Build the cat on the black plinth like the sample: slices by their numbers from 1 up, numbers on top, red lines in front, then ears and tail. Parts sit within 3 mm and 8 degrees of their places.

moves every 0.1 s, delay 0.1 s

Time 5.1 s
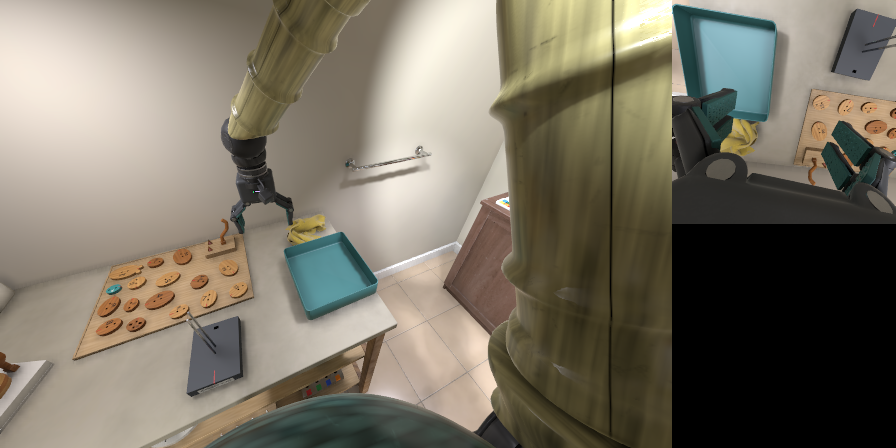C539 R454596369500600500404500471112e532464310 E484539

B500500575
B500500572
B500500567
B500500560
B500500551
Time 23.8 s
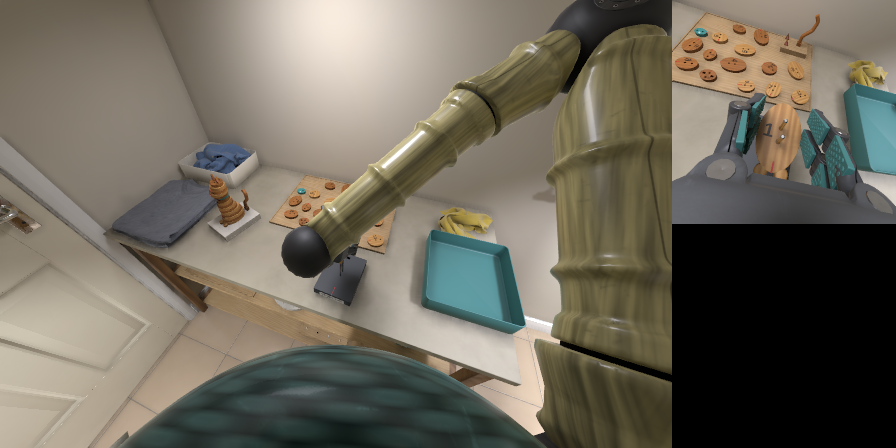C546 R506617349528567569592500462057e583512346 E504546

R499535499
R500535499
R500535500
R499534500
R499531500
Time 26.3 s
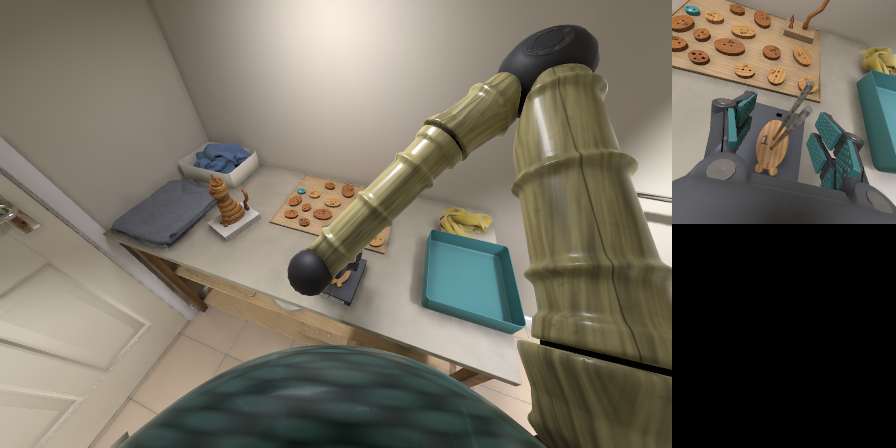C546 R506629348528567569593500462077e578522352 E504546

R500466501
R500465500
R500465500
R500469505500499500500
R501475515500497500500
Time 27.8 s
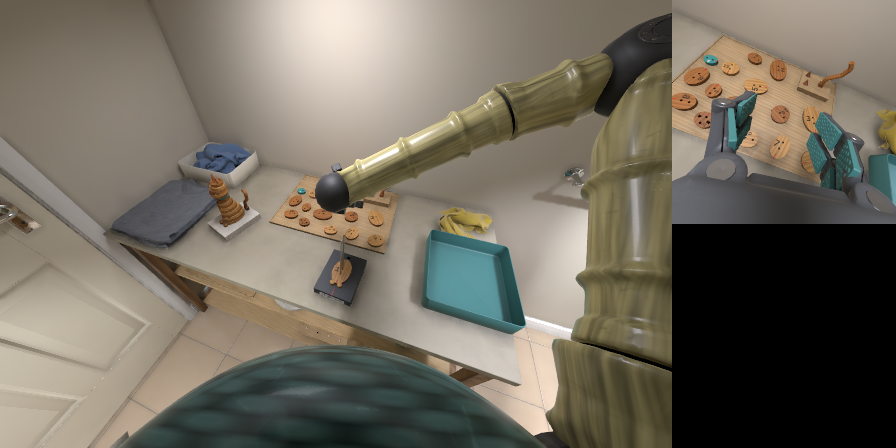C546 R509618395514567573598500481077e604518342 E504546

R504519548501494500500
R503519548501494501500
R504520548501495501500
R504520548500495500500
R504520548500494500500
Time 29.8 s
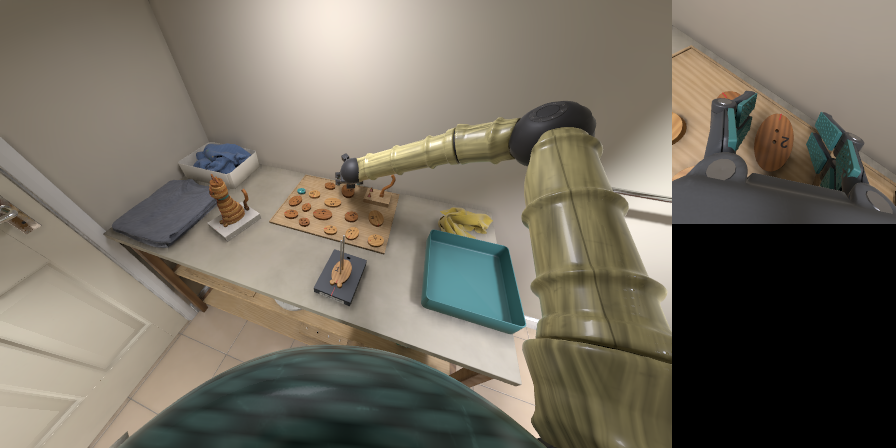C546 R513647459498567574600500503077e599547355 E504546

R499519499
R500512499
R500505500
hold
hold
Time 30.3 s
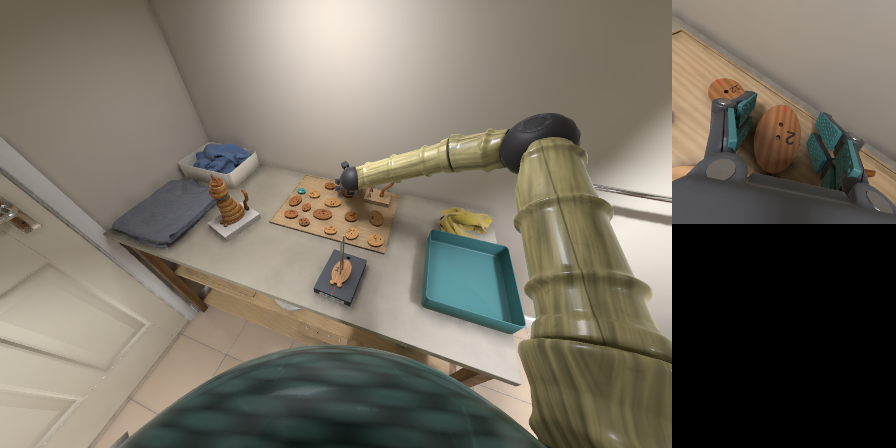C546 R513654459498567574600500503077e598553356 E504546

hold
R500500499500500501460
R500500499500500501460
R500500500500500500460
R499500500500500499460
R499500500500500500490
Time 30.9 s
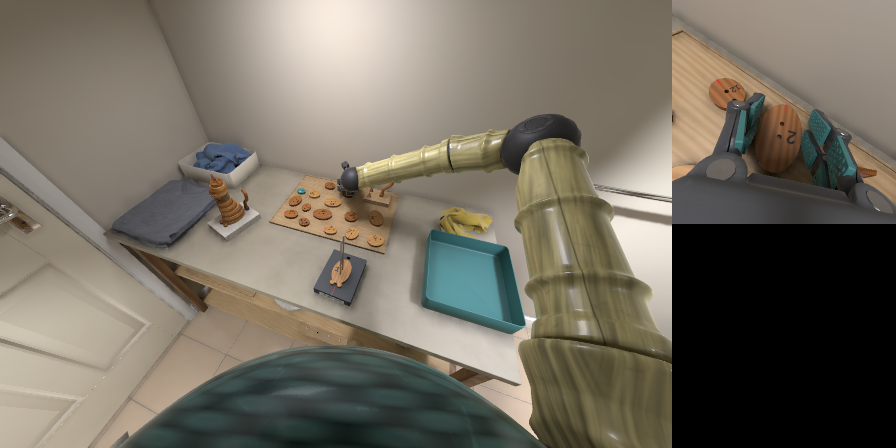C546 R513654459497567574600500503059e599553356 E504546

R500500500500500500490
R500497500500500500490
R500493500
R500485500499499500500
R499475499497497500500
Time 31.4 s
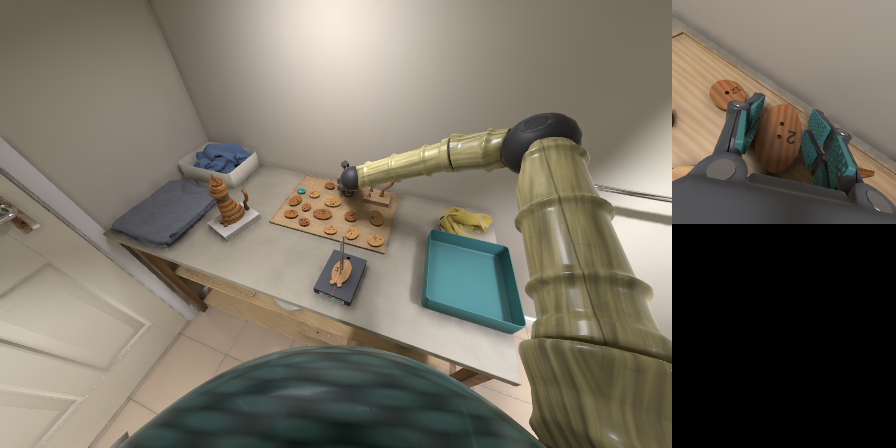C546 R513653459497567574600500503059e599552356 E504546

R499468496493493499500
R499466492488487498500
R499468489486483498500
R499475487485482497500
R498481485486481497500
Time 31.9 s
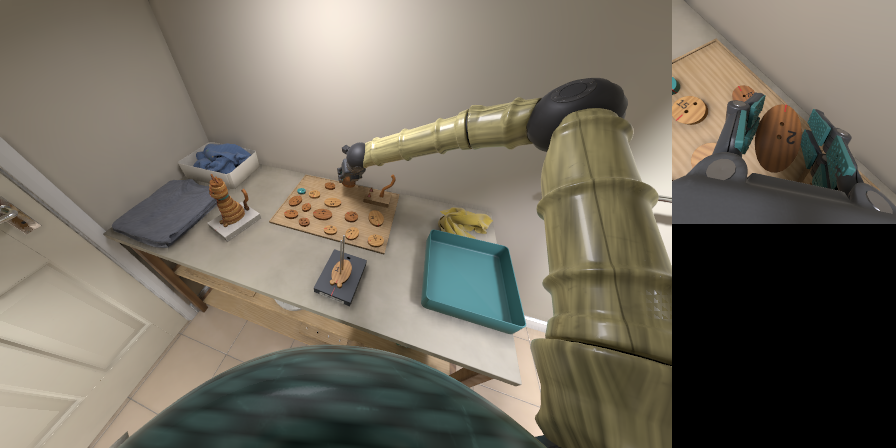C546 R513637456487577562598499521059e601536351 E504546

R497485483487479496500
R498489481488477495500
R498491479491476495500
R497494477494475497500
R497496476497475499500
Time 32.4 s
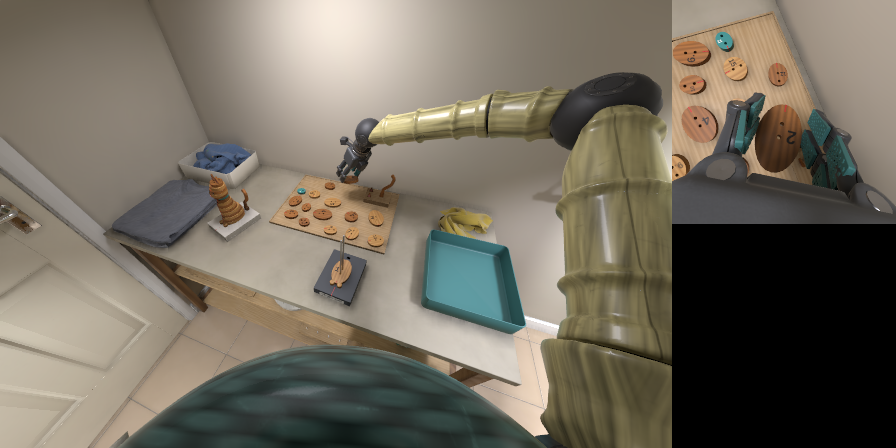C546 R512629446475590536582499558059e608536348 E504546

R498499475500475501500
R498501475503475505500
R497502475504476508500
R497504474505477511500
R497505474505478513500
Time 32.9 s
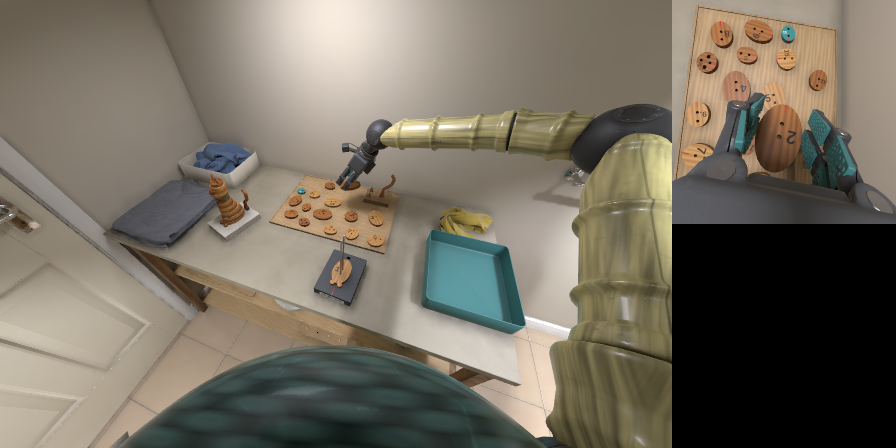C546 R511628433458588523548500588059e623546344 E504546

R497506473504479514500
R497507473503481515500
R498507476502484514500
R498507478502487511500
R499506483501492508500
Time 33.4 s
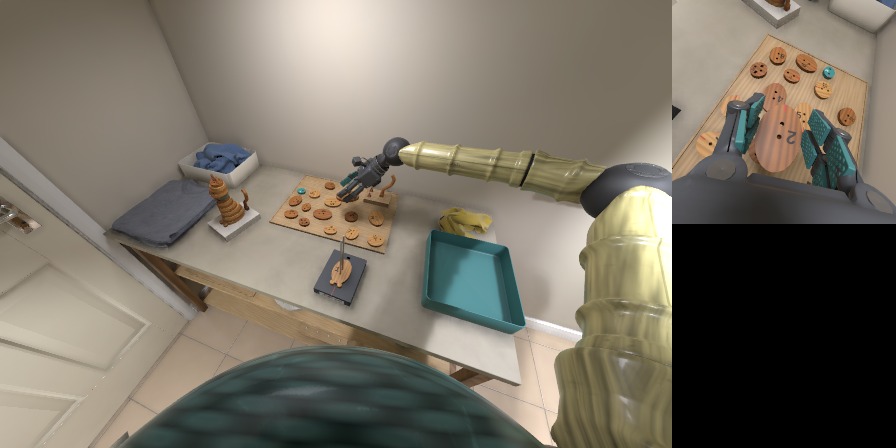C546 R509631419432573509513500599059e638569336 E504546

R499503489500495505500
R499501495
R499501498
R498501499
R499500500
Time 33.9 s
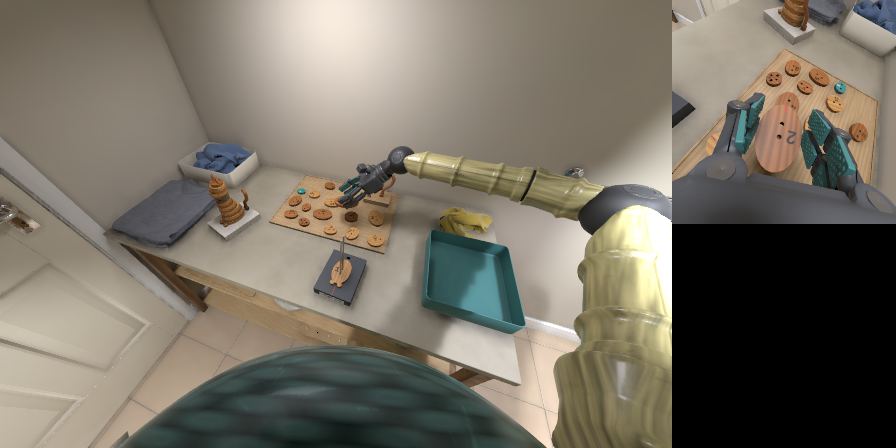C546 R509633414426567503504500600059e642576334 E504546

hold
hold
R499497499500499500500
R499492498500498500500
R499484496500495500500
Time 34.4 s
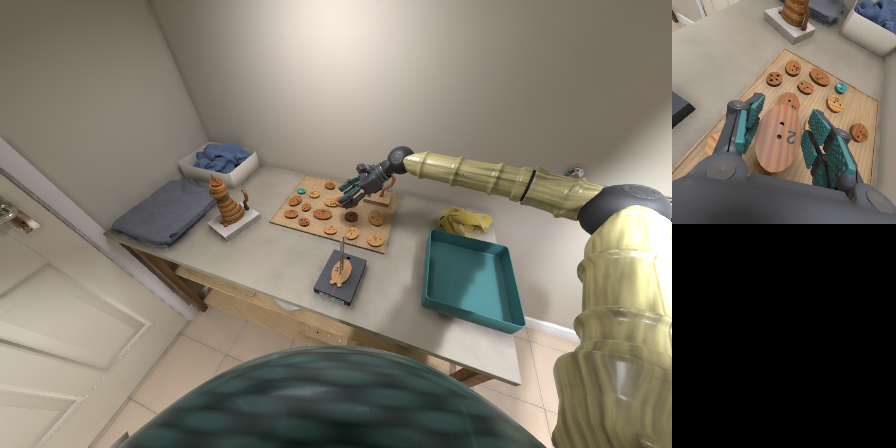C546 R509632414426567503504500600059e642576334 E504546

R499476491500492500500
R498470483500487500500
R498465475500483500500
R497464467499480500500
R496465463499478500500
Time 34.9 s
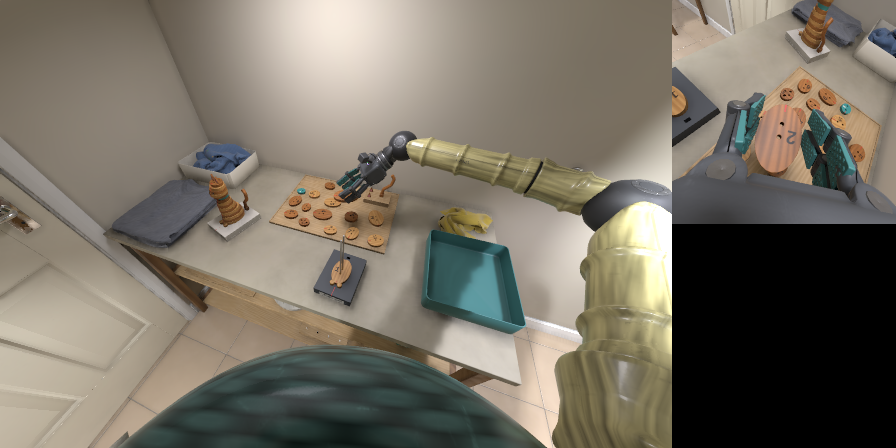C546 R508619407426567489485499599059e642573334 E504546

R496469460500476500500
R497472457500475500500
R496474455499475500500
R496478453499476499500
R496482452499475499500
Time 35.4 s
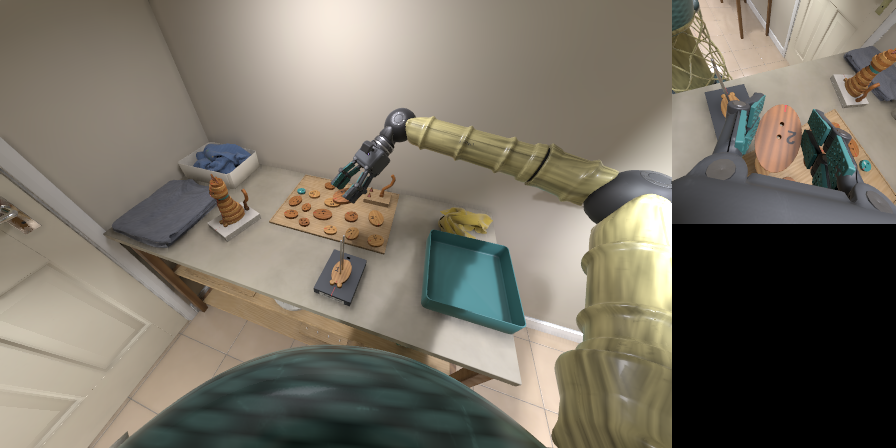C546 R507602385437567460445499584059e639569336 E504546

R496486451499475500500
R496493451499476500500
R496500451499477500500
R497508458499480500500
R498514467499485500500
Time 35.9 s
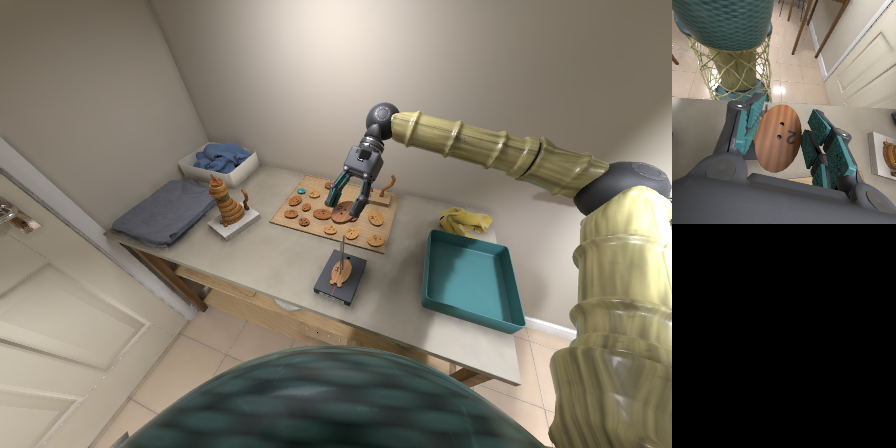C546 R506597358461567437415499552059e635567339 E504546

R498514479499491499500
R499511488500495499500
R499506494
hold
hold
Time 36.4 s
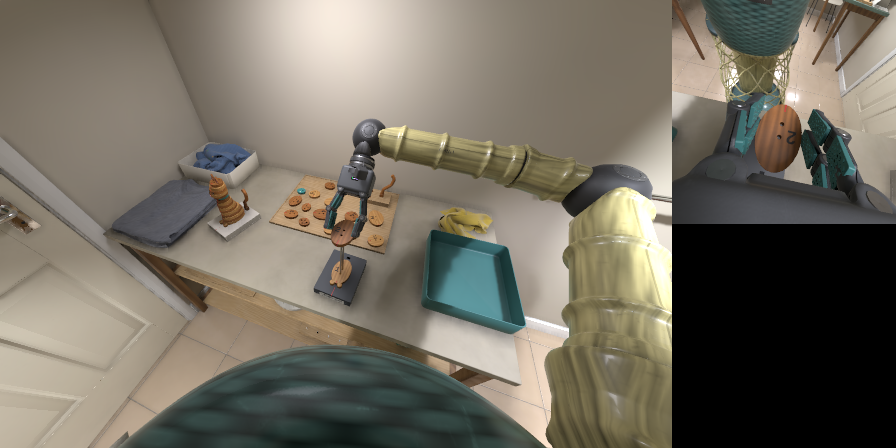C546 R505603348472567431407500538059e633570341 E504546

hold
hold
R500501500500499500500
R500503500
R499505500
R499505500
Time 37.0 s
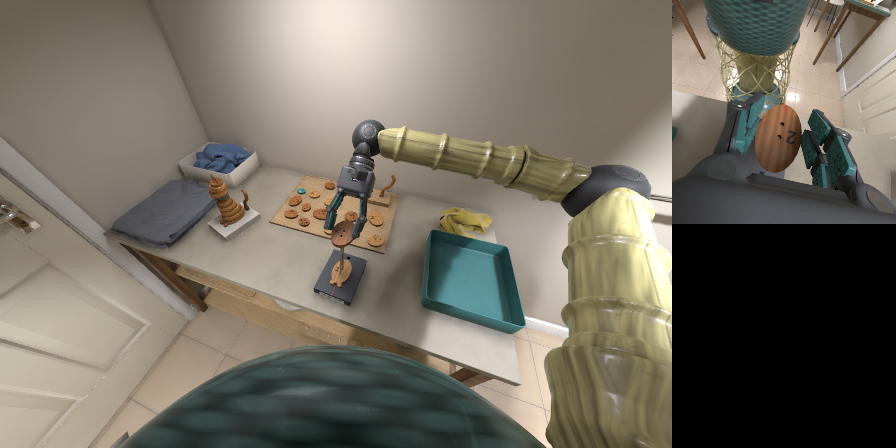C546 R505603348472567431407500537059e632570341 E504546

R500505500
R500506500
R500506500
R500505500
R500505500
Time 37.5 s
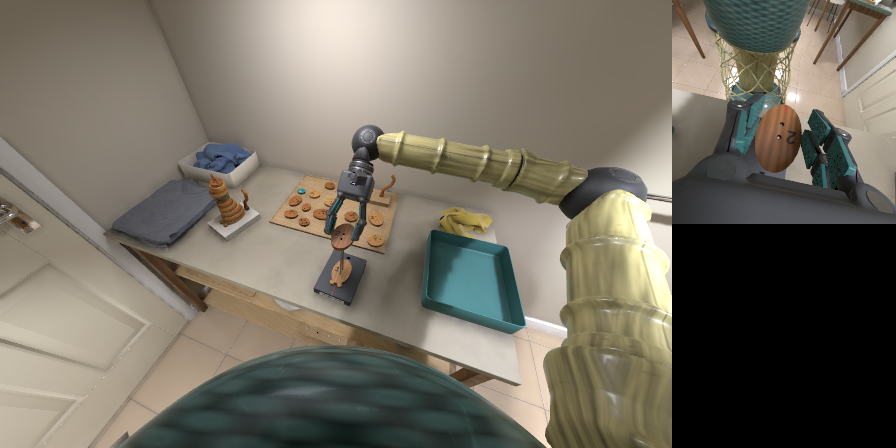C546 R505606348472567431407500537059e632572341 E504546

R500506500
R499506500
R499505500
R500503500
hold
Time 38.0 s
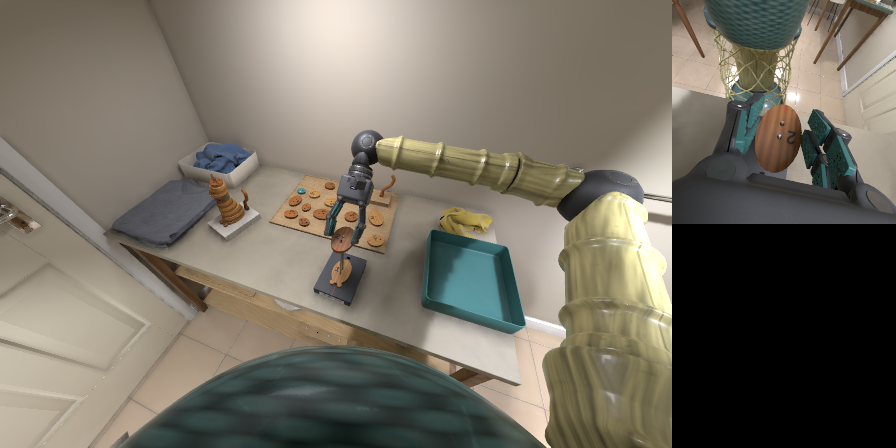C546 R505610348473567431407500537059e632573341 E504546

hold
hold
R499503500
R499507500
R500514500
R500521500
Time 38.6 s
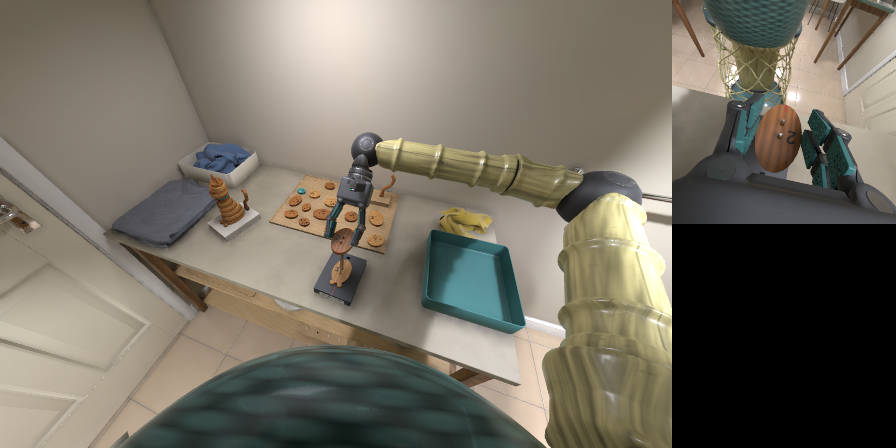C546 R505611348473567431407500537059e632574341 E504546

R500528500
R500532500
R499533500
R499533500
R500533500
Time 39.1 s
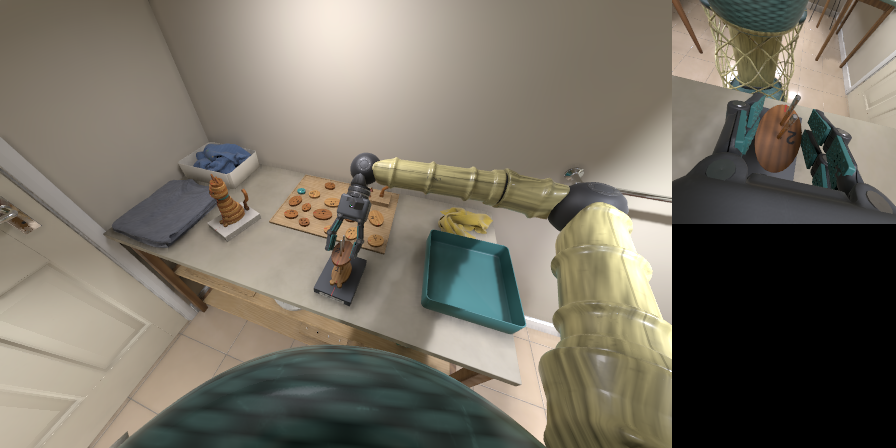C546 R505626348472567431407500537059e632581341 E504546

R500533500
R500529500
R500524499
R500517500
R500510500
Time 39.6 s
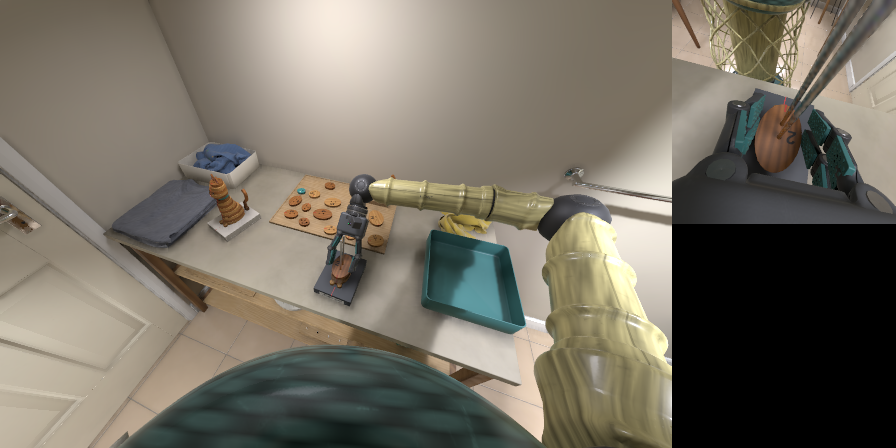C546 R505643348473567431407500537059e631589341 E504546

R499504500
hold
R500500500
hold
R500500500500500500540
R500500500500500500540
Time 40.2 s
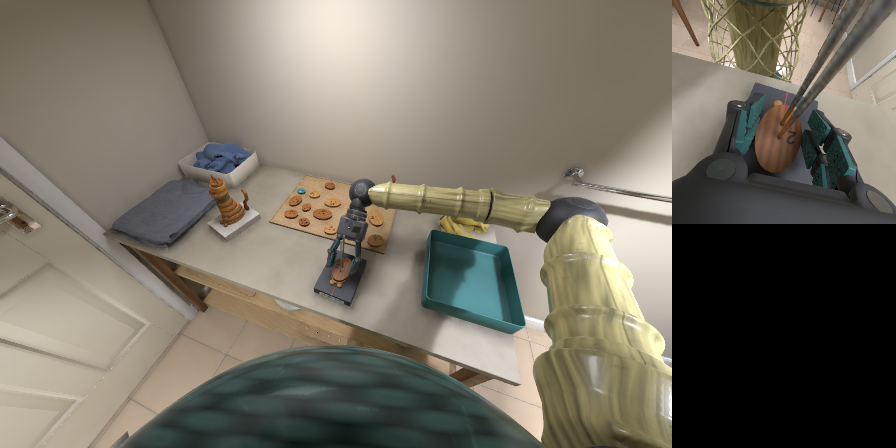C546 R505646348472567431407500537059e631590341 E504546

R500499500500500500540
R500499499500500500524
hold
hold
R500500501
